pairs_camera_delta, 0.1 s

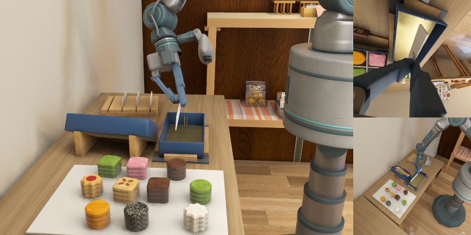R 9 -41 989, 22 96 -19, 96 -25 -13, 0. Base. Camera 416, 0 -94 -35

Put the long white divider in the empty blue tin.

position x=+8 y=+4 z=+1 rotation rx=+1.8 ry=+0.9 rz=-3.2 grip=-1
